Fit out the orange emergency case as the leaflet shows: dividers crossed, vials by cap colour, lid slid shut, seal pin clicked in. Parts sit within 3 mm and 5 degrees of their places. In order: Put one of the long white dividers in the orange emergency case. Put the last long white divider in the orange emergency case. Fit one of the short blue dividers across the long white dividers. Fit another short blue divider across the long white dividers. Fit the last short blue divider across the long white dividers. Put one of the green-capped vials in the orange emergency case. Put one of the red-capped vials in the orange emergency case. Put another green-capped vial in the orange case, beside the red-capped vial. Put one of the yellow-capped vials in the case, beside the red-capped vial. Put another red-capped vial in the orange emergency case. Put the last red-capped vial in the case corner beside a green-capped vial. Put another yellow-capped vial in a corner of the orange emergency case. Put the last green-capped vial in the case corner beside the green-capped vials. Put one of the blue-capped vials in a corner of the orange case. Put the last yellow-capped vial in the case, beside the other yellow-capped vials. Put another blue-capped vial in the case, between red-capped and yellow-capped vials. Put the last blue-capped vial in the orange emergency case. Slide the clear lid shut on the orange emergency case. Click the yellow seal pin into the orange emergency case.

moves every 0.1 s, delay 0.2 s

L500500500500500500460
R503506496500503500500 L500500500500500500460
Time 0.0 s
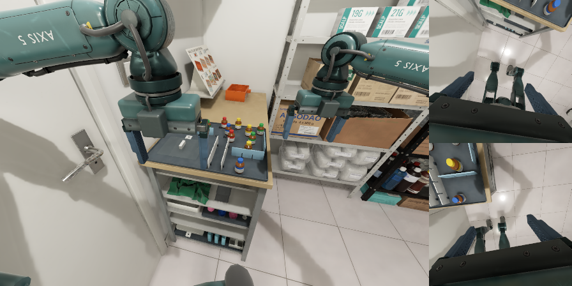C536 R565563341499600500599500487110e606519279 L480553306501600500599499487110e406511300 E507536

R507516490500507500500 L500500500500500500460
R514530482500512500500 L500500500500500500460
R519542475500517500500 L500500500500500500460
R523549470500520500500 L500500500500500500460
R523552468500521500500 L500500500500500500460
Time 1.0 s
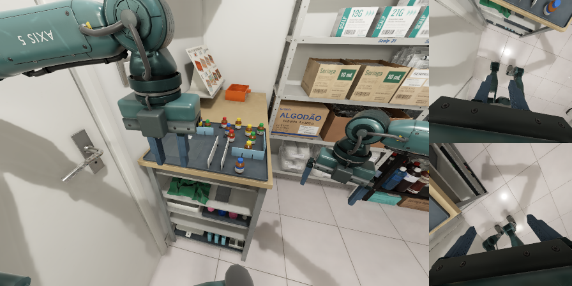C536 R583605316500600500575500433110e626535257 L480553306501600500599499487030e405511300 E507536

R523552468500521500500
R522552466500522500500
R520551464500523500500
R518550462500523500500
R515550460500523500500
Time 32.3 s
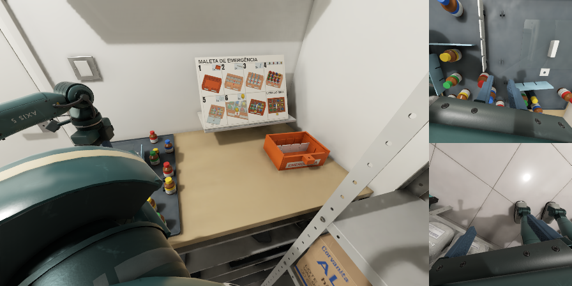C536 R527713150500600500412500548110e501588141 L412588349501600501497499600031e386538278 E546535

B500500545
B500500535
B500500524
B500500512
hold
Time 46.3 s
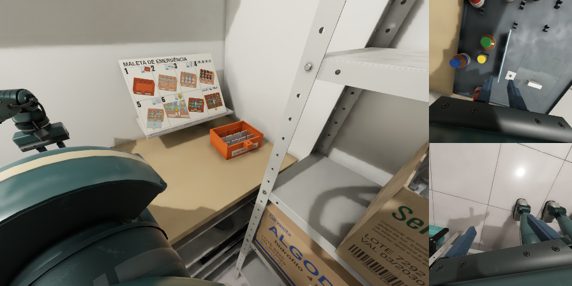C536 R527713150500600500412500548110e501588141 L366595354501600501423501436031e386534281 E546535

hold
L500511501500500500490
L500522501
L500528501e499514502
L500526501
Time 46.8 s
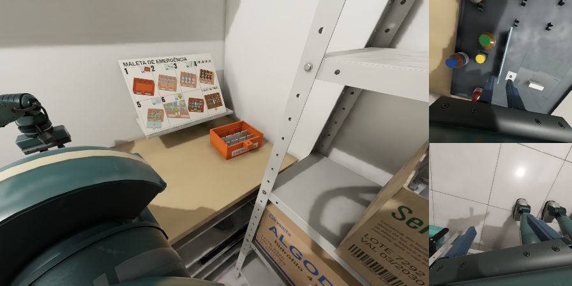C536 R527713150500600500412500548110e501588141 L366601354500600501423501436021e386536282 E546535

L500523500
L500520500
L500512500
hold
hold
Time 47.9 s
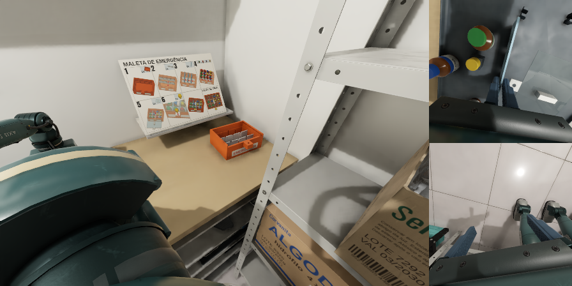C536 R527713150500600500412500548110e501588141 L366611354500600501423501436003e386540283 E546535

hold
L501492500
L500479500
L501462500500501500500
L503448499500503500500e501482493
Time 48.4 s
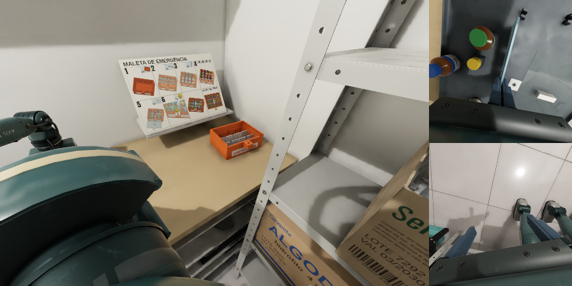C536 R527713150500600500412500548110e501588141 L366607354500600501423501436002e386539283 E546535

L512447499500513500500e501484493
L525458500500527500500e501488493
L535474500499537500500e501491493
L539489500499542500500e500497496
L540497501500543499500e499503498
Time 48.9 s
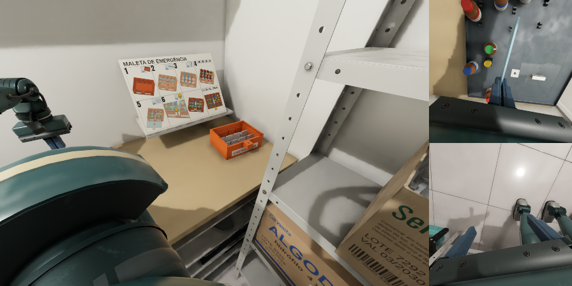C536 R527712150500600500412500548110e501588141 L375584354500600502406500465002e387531279 E546535

L541500501500543499500e499505499
L543500502500542500500
L546500503500542500500
L548500506499543499500
L551501508499543499500e502505520
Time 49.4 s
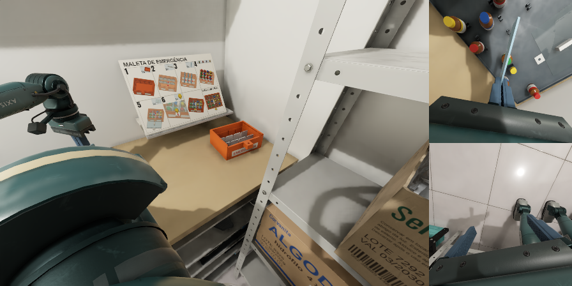C536 R527713150500600500412500548110e501588141 L397584355500600502409499541002e386532280 E546535

L556500511500542500500e504507528
L560500515500540500500e507506536
L562500518500537500500e511504543
L562501521500532499500e516507549
L561500523500528499500e520508550
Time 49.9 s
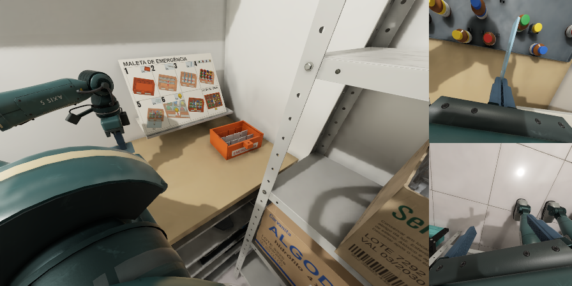C536 R527712150500600500412500548110e501588141 L427584361500600501461500592002e390534296 E546535

L561500525500525500500e526510553
L561500525500524500500
L561499525501524500500
L561500525501524500500
L561500525501524500500
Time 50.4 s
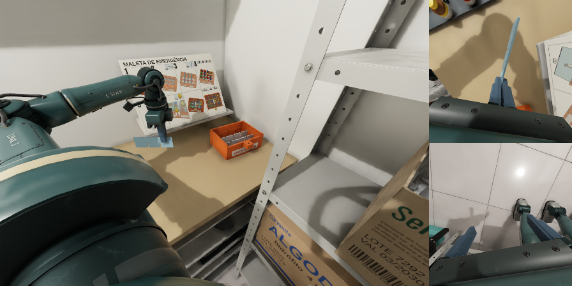C536 R527713150500600500412500548110e501588141 L460584374501600500508500600002e405540323 E546535

L561500526500524500500
L561500526500524499500
L561500525501524499500
L561500525501524500500
L561500525501524500500e563500520
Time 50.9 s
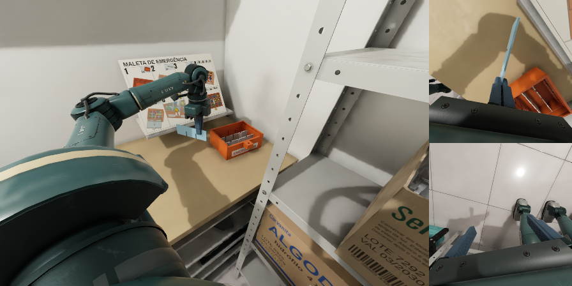C536 R527713150500600500412500548110e501588141 L492584386501600499550500587002e432546343 E546535

L561500526501524500500
L559500525501524500500
L556503524501522500500
L546508520501518500500
L529514514501512500500
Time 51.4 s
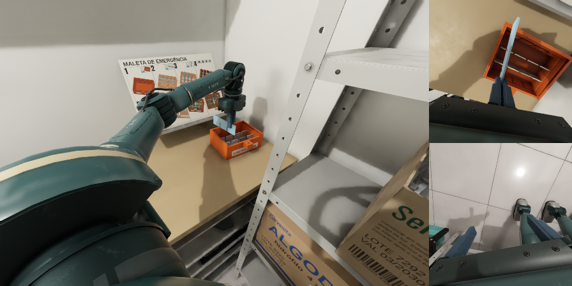C536 R527713150500600500412500548110e501588141 L523585399501600499582500558002e469544349 E546535

L514515508502506499500
L504510505501502499500
hold
hold
hold
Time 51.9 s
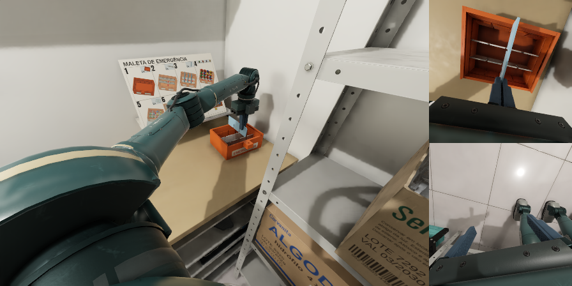C536 R527713150500600500412500548110e501588141 L532590402501600499588499548002e481544347 E546535

L500507501
L500515501
L500519500
L500516500
L500509500
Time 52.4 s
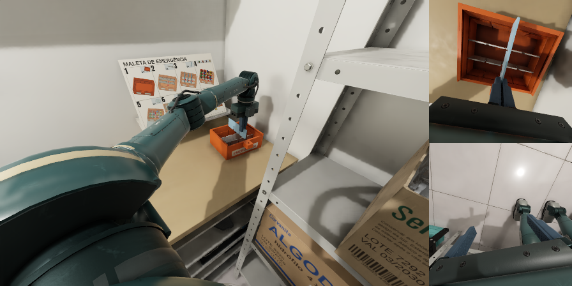C536 R527713150500600500412500548110e501588141 L532596403501600499588499548002e481546347 E546535

L500504500
hold
hold
L499506500
L499513500
L499522500
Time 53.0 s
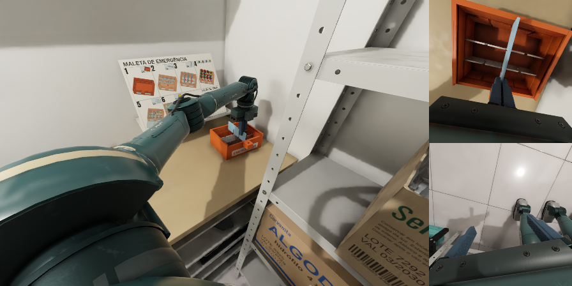C536 R527713150500600500412500548110e501588141 L532598403501600500588499548002e481548347 E546535

L500527500
L500526500
L500521500
L500512500
hold
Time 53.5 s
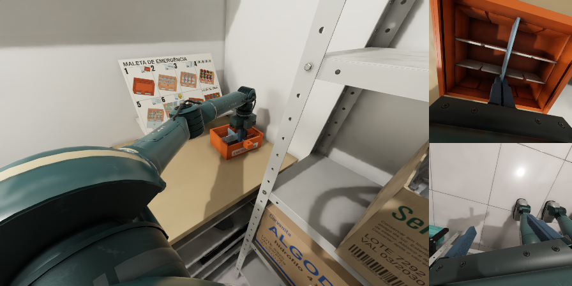C536 R527713150500600500412500548110e501588141 L531609403501600499588499548002e481553347 E546535

hold
L500502500500500500529
hold
hold
hold
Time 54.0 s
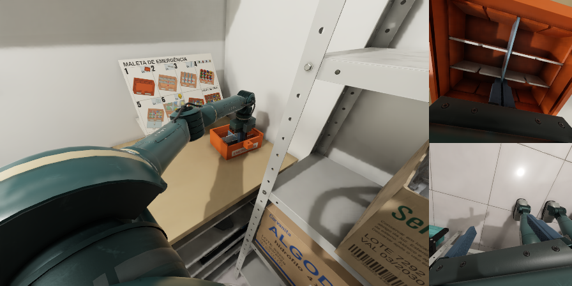C536 R527713150500600500412500548110e501588141 L532611403501600500588499548007e481554347 E546535

hold
hold
L500493501
L500481500
L500467500
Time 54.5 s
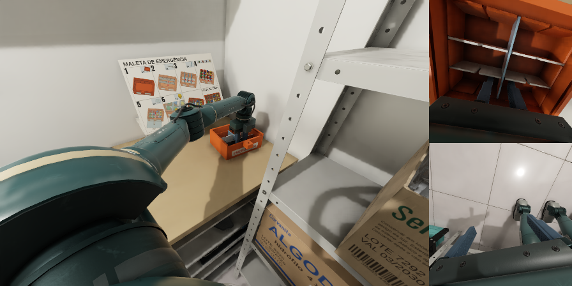C536 R527713150500600500412500548110e501588141 L532610403501600500588499548031e481553347 E546535

L500455500
L500454500
L500463499
L500478499
L500491500
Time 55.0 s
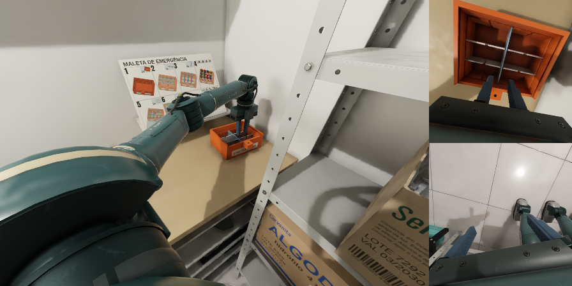C536 R527713150500600500412500548110e501588141 L532590403502600500588499548031e481544348 E546535

hold
hold
L500500500
B499499503
B497497512
B494494526
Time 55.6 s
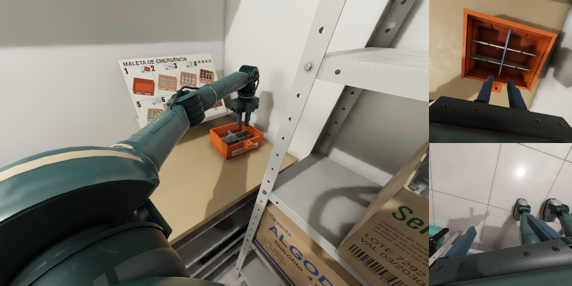C536 R527713150500600500412500548110e501588141 L532588403501600500588499548031e481543347 E546535

B490490540
B487487552
B485484561
B483482569
B482480574
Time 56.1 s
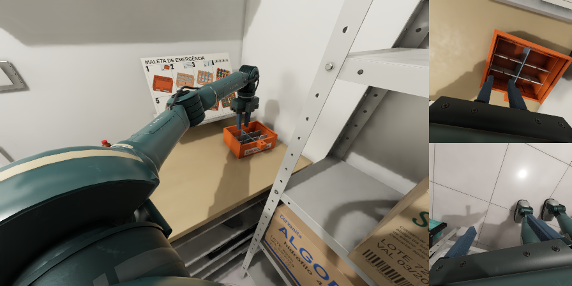C536 R527713150500600500412500548110e503588140 L532588403501600500588499548031e478543346 E546535

B481480577
B481480577
B482481575
B484482570
B485484562
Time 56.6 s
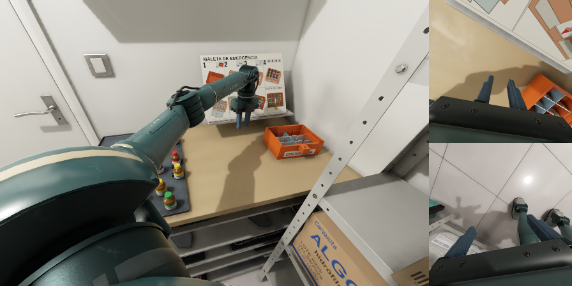C536 R527713150500600500412500548110e503588140 L532588403501600500588499548031e478543346 E546535

B487486552
B490490541
B494493528
B497497514
B502500509
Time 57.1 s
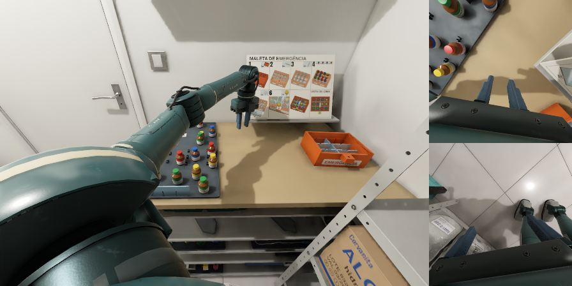C536 R527713150500600500412500548110e501588141 L532588403502600500588499548031e480543347 E546535

B511504519
B522507537
B531510553
B537512563
B539513569
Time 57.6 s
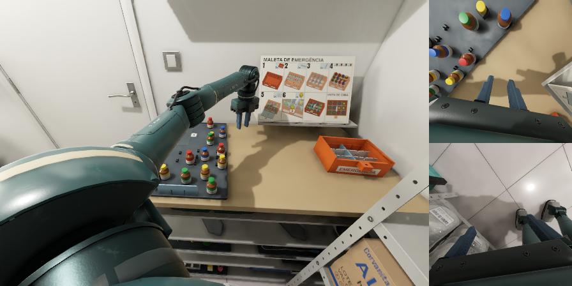C536 R527713150500600500412500548110e504588143 L532588403501600500588499548031e480543349 E546535

B539513568
B535511562
B529509550
B519506535
B509503517
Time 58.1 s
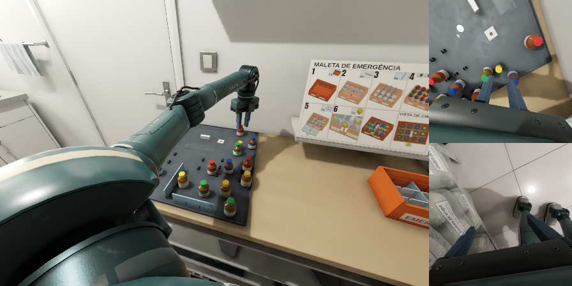C536 R527713150500600500412500548110e503588142 L531588403501600499588499548031e480543348 E546535

hold
hold
hold
hold
hold
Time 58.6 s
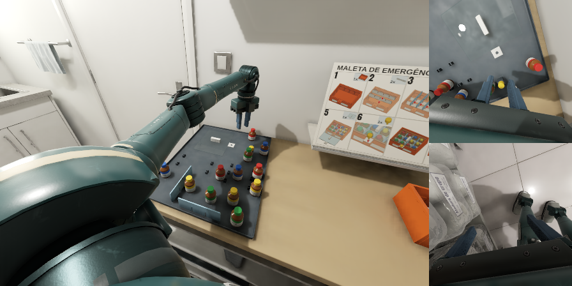C536 R527713150500600500412500548110e501588141 L532588403501600500588499548031e481543347 E546535

hold
L495500487499497501500
L489500473499494502500
L481501458498490503500
L478500447497487504500
L475500439496486505500
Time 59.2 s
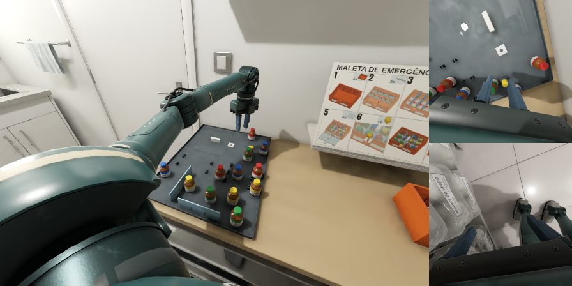C536 R527713150500600500412500548110e501588141 L529588396500600499585501553031e469546349 E546535

L474500436495485505500
L473501435495485504500
L474500435495485504500
L474499434494485504500
L474499434494485504500
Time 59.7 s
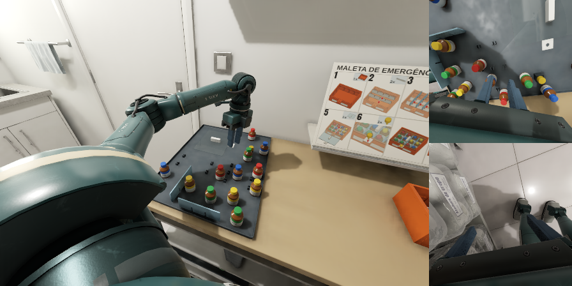C536 R527713150500600500412500548110e501588141 L516588364493599492569510572031e447549348 E546535

L474500434494484504500
L475500435493484504500
L476503437493485503500
L477507441494487503500
L483515457495490502500
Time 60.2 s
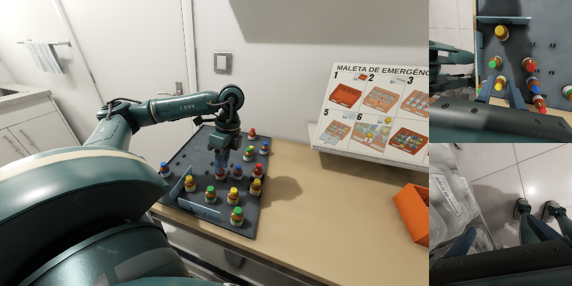C536 R527713150500600500412500548110e501588141 L501588327491597479544523587031e433549343 E546535

L491520475496494501500
L497516490
hold
L500501499
hold
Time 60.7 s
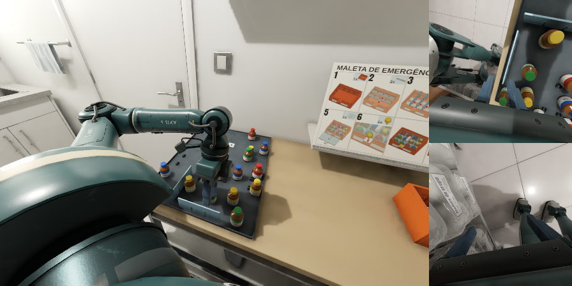C536 R527713150500600500412500548110e501588141 L496595315491596474535528590031e428549341 E546535

L500501500500500500490
L500510500
L499520499501501500500
L499526499
L500526500e500502500
